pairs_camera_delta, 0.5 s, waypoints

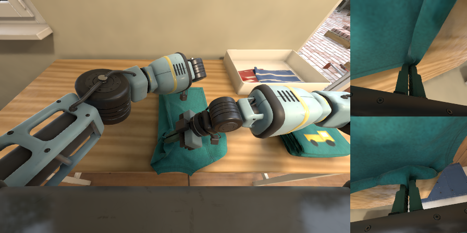R -23 79 416, -71 40 58, 0 82 -57, 5. L -43 -154 603, -56 7 82, -81 -22 -54, 4. Base. Head 0 55. Camera 1238, 0 -57 -82

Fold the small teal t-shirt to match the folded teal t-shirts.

R: position x=-16 y=+6 z=+7 rotation rx=+0.1 ry=+0.0 rz=+0.0 grip=-1 | L: position x=-6 y=+3 z=+4 rotation rx=+0.5 ry=-1.4 rz=+0.4 grip=+2 | base forward=+0 left=+0 turn_left=+0.0 | head pan=+0.0 tilt=-0.1
